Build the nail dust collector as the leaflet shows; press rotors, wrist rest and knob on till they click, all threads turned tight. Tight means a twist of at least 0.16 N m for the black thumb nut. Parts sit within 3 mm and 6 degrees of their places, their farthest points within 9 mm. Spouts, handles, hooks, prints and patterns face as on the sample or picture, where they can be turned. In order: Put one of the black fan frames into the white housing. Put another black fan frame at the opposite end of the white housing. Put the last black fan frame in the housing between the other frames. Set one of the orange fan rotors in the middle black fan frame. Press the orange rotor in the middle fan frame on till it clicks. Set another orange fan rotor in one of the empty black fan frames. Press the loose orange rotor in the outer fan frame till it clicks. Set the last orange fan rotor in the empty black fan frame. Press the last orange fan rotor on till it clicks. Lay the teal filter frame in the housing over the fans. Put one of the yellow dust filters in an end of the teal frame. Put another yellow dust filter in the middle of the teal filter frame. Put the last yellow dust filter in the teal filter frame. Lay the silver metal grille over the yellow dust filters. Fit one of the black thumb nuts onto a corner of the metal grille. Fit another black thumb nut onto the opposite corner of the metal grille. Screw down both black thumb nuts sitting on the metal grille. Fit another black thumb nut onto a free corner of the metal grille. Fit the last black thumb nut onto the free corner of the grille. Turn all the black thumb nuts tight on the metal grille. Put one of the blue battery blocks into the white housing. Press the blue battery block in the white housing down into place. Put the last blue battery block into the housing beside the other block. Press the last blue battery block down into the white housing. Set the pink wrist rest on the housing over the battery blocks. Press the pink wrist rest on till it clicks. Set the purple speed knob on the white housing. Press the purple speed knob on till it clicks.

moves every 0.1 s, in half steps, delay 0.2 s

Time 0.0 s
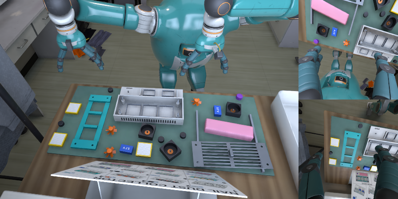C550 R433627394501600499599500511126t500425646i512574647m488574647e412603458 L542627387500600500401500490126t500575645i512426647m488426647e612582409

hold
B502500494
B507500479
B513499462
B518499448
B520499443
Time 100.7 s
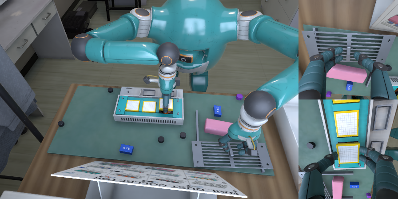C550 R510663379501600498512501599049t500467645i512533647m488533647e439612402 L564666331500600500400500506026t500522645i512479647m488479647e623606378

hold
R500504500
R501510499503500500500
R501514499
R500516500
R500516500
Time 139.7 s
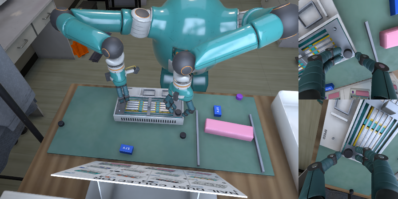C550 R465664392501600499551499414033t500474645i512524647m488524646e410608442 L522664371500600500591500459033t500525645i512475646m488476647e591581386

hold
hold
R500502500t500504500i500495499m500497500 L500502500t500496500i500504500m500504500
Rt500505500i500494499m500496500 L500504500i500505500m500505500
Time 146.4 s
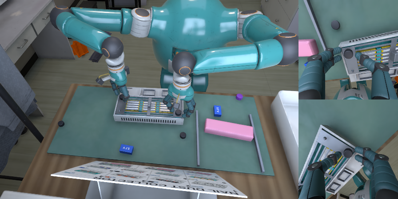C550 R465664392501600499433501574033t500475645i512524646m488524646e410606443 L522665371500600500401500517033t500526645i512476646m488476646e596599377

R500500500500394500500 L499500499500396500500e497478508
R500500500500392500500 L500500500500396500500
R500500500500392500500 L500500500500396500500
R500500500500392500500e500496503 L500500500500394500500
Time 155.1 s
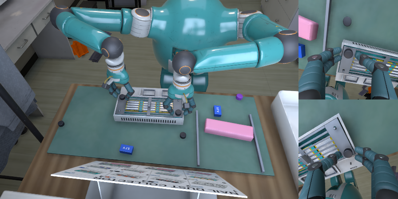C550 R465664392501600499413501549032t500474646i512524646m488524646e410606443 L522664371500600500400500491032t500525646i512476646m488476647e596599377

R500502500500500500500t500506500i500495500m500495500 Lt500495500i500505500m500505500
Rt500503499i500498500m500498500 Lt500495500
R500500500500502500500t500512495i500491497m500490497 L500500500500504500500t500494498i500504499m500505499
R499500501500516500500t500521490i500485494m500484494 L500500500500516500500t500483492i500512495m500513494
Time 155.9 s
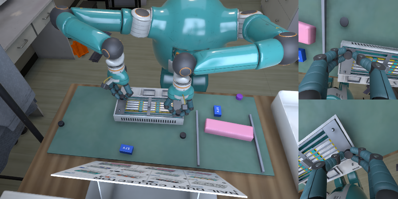C550 R465665392501600498421502562012t500484645i512512645m488514646e410606443 L522665371499600500400499507012t500516645i512488645m488487646e596600376

Rt500522490i500486494 Lt500477488i500515493m500518492
Li500516493
Rt500520491i500487495m500484493 Li500515493
R500498503500506500500 L501498501500506500500t500477488
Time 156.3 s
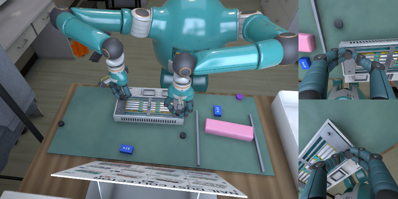C550 R465665391501600498431502572012t500484645i512512645m488514646e410606443 L522665371499600500402499521012t500516644i512488645m488487646e596600376

R500498503500534500500t500519491i500488495 L501498501500534500500
R500498503501564499500t500519492m500485494 L501498501500564500500
R501498501501578499500t500518492i500491496 L503498500500578500500
R503498500500574500500i500493497 L503498500499574501500t500477488i500516493m500518492
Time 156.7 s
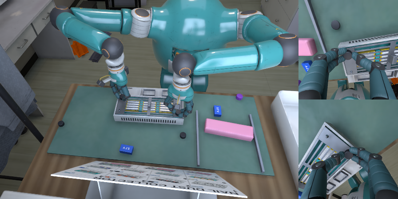C550 R465665392501600499450502587011t500484645i512510645m488515646e410606443 L521665371500600501410499544011t500516644i512488645m488487646e596602376

R503498500500546500500t500516493i500495498m500482493 L501498499499546501500
R503498500500516500500m500480492 L500498500500518500500i500519491m500514493
Rt500514494i500496498m500481492
Rt500513495i500497499 Lt500479489m500512494
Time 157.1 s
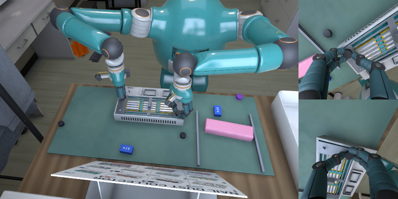C550 R465665392501600499483501599010t500485644i512509645m488517647e410606443 L522665371500600500431500572010t500515644i512486645m488490645e597604375

Rt500509496i500498499m500486495 Lt500483493i500516494m500510496
R501500499t500503499i500499500m500495499 Lt500494498i500506499m500503499
R501502499t500499500i500501500m500501500 L499500501t500501500i500499500m500499500
Rt500498500i500502500m500501500 Lt500502500i500498500m500498500
Rt500497500i500503500m500502500 Lt500503500i500498500m500497500
Rt500496500i500504500m500503500 Lt500504500i500497500m500496500
R500500500t500494500i500512500m500505499 L500500500t500508500i500491500m500486500
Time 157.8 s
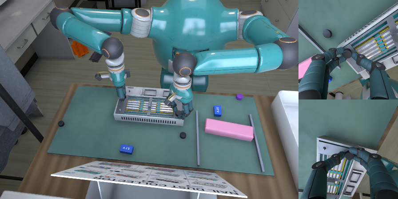C550 R465665392501600499484501599014t500484645i512510645m488520648e410606443 L522665371500600500431500573015t500517644i512482646m488488646e597604375

R500498500t500495501i500515501 L500498500t500508501i500490500m500483500
R500494500t500496501i500514501m500501499 L501496499i500490500m500484500
R500488500500502500500i500505501m500499500 L500486497500498500500t500503501i500497501m500495501
R499478501i500500501 L502476493500494500500i500501501m500501501
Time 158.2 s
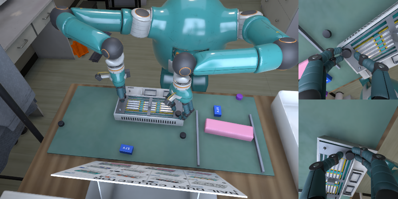C550 R465665392501600499484501599028t500478645i512522646m488525647e410606443 L522665371500600500431500573034t500525645i512474646m488475646e597604375

R491460502t500499500i500498500 L504468480500476500500t500501500e500480506
R484446504i500498500 L506468468500454500500t500501500e501476507
R480444505 L508478455500442500500e500482506
R478452506500502500500 L509492448500436500500
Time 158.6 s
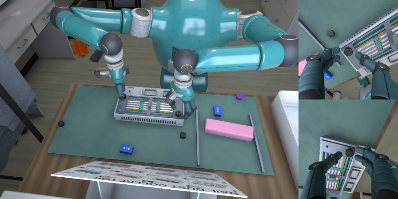C550 R464658392501600499485502599030t500476646i512524646m488524647e410604445 L522659368499600500422500563037t500527645i512473647m488473647e597600377

R484476504 L510506445500434500500
R493498501 L508516449500438500500
L505530461500448500500
R500504500 L504540475499460499500
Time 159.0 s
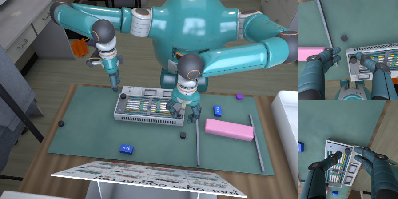C550 R460650393501600498485502599030t500476646i512523646m488523647e410603448 L524659357499600500402499519037t500527645i512473647m488473647e596600376

L503536489499480499500
L500526497
L500516500500500500500
hold
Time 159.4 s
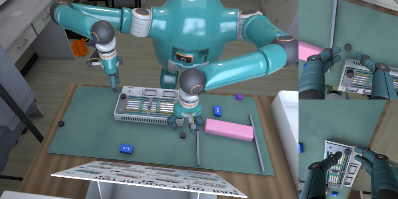C550 R460651393501600499485502599030t500476646i512523646m488523647e410604448 L525666352500600500400500495037t500527645i512473647m488473647e596604375

hold
hold
L499508501t500495500i500505500m500505500
L499518501
L499530501i500506500m500505500
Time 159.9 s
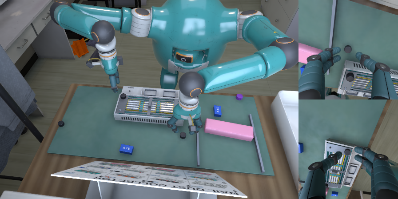C550 R460651393501600499486502599030t500476646i512523646m488523647e410604448 L525667352500600500400500495037t500527645i512474647m488474647e596604375

L500534500t500495500i500506500m500505500
L500530500i500506500m500505500
L500520500499500501500t500496500i500506500m500505500
L500510500t500496500i500506500m500505500
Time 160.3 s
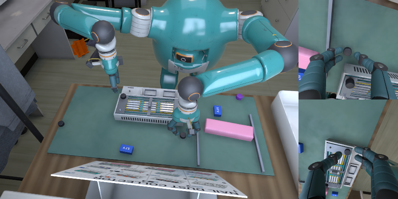C550 R460651393501600499485502599030t500476646i512523646m488523647e410604448 L525674352500600500400500495024t500521645i512481647m488480647e595608374

Lt500496500i500506500m500505500
Lt500501500i500503500m500506500
Lt500496499i500503499m500503499
Lt500489496i500508497m500507497
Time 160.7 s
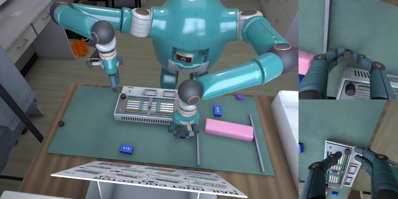C550 R460651393501600499485502599030t500476646i512523646m488523647e410604448 L525676352499600500400499496016t500518646i512486647m488484647e596608374

Lt500482493i500511495m500510495
Lt500487494i500509496m500508496
Lt500487495i500510496m500511496
L500498500
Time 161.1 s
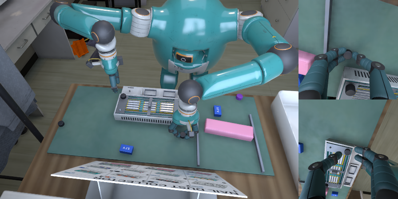C550 R460651393501600499485502599030t500476646i512523646m488523647e410604448 L525676352499600500400499495013t500516645i512487647m488485647e596608374

L500486500t500487495i500511496m500512496
L500468500
L500444503500496500500
L498428507500488500500t500486494e497458511
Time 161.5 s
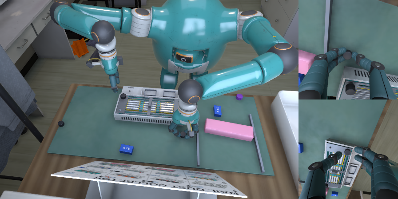C550 R460651393501600499485502599030t500476646i512523646m488523647e410604448 L525674352499600500400499495012t500516645i512488646m488486646e596607375

L498438515501468499500t500485494i500511495m500512495e495458513
L499460523501446499500i500512495m500513495e502466511
L500476527501436501500
L500484530500434500500t500484493i500512495m500514495
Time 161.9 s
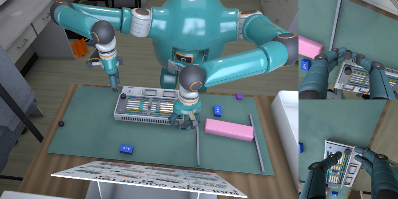C550 R460651393501600499486502599030t500476646i512523646m488523647e410603448 L525661355500600500403500478012t500516645i512488646m488486646e596598377

L500488533501434499500i500513495
L499490531500432500500t500483493
L499492531500432500500
L498494534500434500500
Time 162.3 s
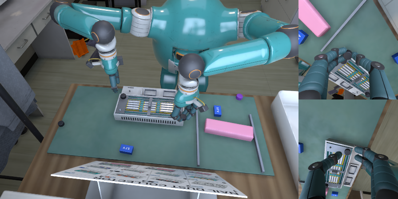C550 R460651393501600499485502599030t500476646i512523646m488523647e410603448 L525657361500600500425500433011t500516645i512488646m488486646e597593379

L500496533501434499500e501474513
L500496533503434500500e501470516
L500496533500434500500e502472514
L500496533500432500500
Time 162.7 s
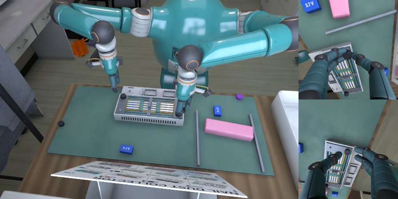C550 R460651393501600499485502599030t500476646i512523646m488523647e410604448 L524656368500600500467500406011t500515645i512488646m488486647e598588382

L500496533500432500500
L499498531500434500500
L498498534500434500500
L498500534503434500500
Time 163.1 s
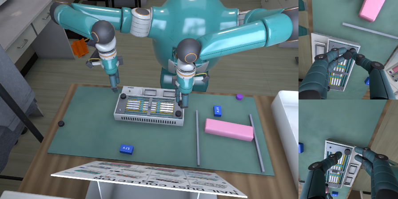C550 R460651393501600499486502599030t500476646i512523646m488523647e410603448 L524655376500600500518500402011t500515645i512488646m488486647e597582385

L500504533503434500500e500492506
L500506533500434500500e497494506
L499510528500442500500e494488508
L499514525500452500500
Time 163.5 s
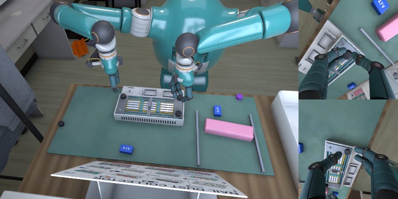C550 R460651393501600499485502599030t500476646i512523646m488523647e410604448 L524656383500600501563501422011t500515645i512488646m488486647e597579387

R500500500 L499522517500470500500m500515494
L501524507501486499500
L501516501
hold
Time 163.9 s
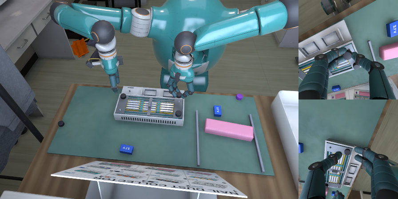C550 R460651393501600499486502599030t500476646i512523646m488523647e410603448 L524660388500600500583500445011t500515645i512488646m488486647e595578388

hold
hold
L499500499498492504500
L500500497497484506500
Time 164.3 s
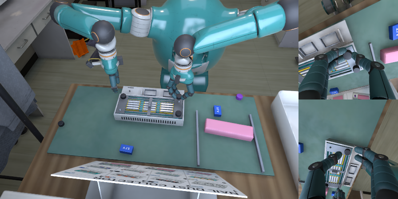C550 R460651393501600499485502599030t500476646i512523646m488523647e410603448 L524661388500600501584500445011t500515645i512488646m488486647e595578387

L503502494498476504500
L503502494500472506500
L502502496500476506500
L502502496500484506500
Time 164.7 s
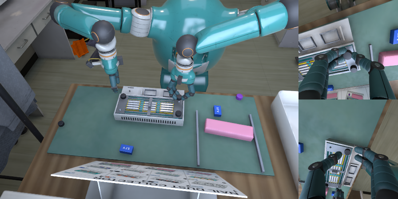C550 R460651393501600499485502599030t500476646i512523646m488523647e410603448 L524661387496600499592503460011t500515645i512488646m488486647e597577388

L500508497500492503500
L500514500
L500518500
L500516500
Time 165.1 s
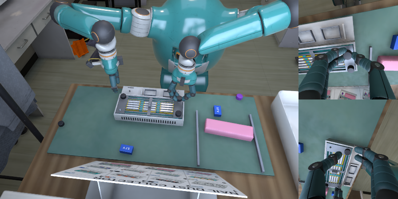C550 R460651393501600499485502599030t500476646i512523646m488523647e410603448 L525663386494600499594505467011t500515645i512488646m488486647e597577388

L501510501
hold
hold
L501502501
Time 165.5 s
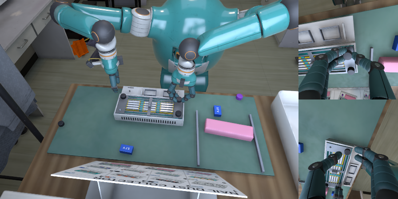C550 R460651393501600499485502599030t500476646i512523646m488523647e410603448 L524664386494600498594505467011t500515645i512488646m488486646e597577388

L501494501
L500488500
L500484500
L500490500
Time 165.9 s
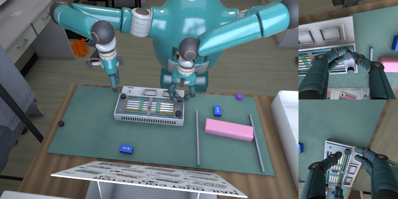C550 R460651393501600499485502599030t500476646i512523646m488523647e410603448 L525663386494600499594505467011t500515645i512488646m488486646e598577388

hold
hold
hold
L500504500497498503500
L501510501496496504500
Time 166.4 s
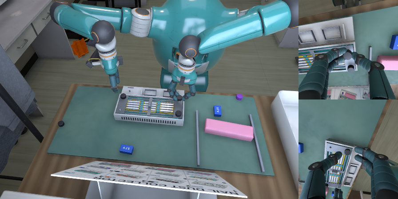C550 R460651393501600499485502599030t500476646i512523646m488523647e410603448 L525661386494600499594505467011t500515645i512488646m488486646e598577388

L501512501
L501512499500498500500
L500514500
L500512500
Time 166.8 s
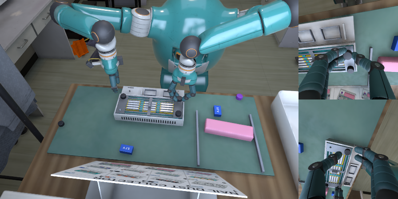C550 R460651393501600499485502599030t500476646i512523646m488523647e410603448 L525663387492600497595506469011t500515645i512488646m488486646e598577388

hold
hold
hold
R486502494500498500500t500496500i500503500m500503500 L500502497
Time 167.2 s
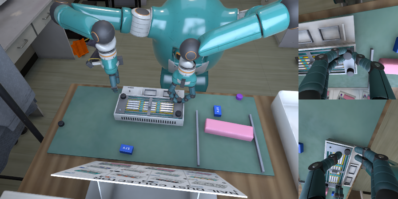C550 R460651393501600499485502599030t500476646i512523646m488523647e410603448 L525665387493600497595506469011t500515645i512488646m488486646e598577388

R468504486500492500500
R446508474500472500500i500503500
R428510466500450500500
R420512462500436500500
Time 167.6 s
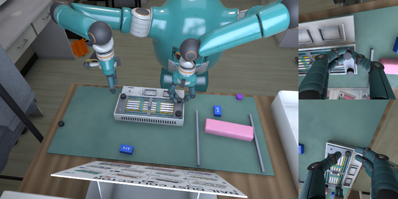C550 R455651391501600499480502598036t500473646i512526646m488526647e409604450 L525665387493600497595506469011t500515645i512488646m488486646e598577388

R417510460499430501500
R417510460499430501500
R415512461500430500500
R415512461500428500500
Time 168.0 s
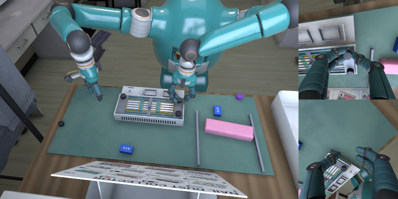C550 R437653383501600499437502578037t500472646i512527646m488526647e408606451 L525665387493600497595506469011t500515645i512488646m488486646e598577388

R417512460499428501500e504502483
R420516460499428501500e505500479
R418520461499430501500
R429532467499444501500
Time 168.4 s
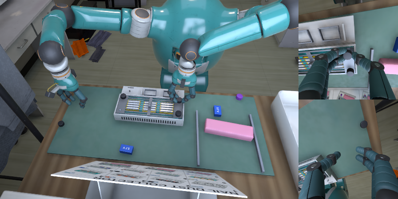C550 R418656374502600499406502534037t500472646i512527646m488526647e409607447 L525665387493600497595506469011t500515645i512488646m488486646e598577388

R446542474499458501500
R470540484499476501500
R489532494
R499518499
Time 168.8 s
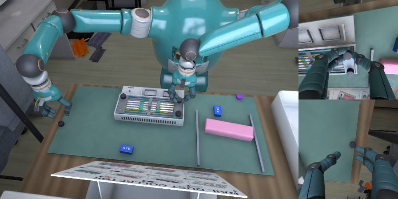C550 R404663368501600499400501497037t500472646i512527646m488526647e410610442 L525665387493600497595506469011t500515645i512488646m488486646e598577388

hold
R500500500
Li500512496
R500502500t500504500i500496500m500495500
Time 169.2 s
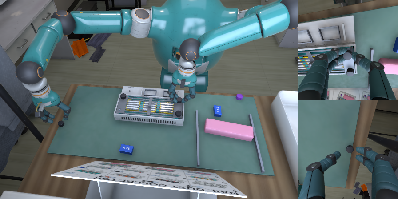C550 R403667367501600499400501496037t500472646i512527646m488526647e410610442 L525665387493600497595506469011t500515645i512488646m488486646e598577388

R497510500t500505500i500495500
R496518501t500505500m500495500
R496530501t500505500i500495500m500495500
R497536500t500505500i500495500m500495500
R500532500t500505500i500495500m500495500
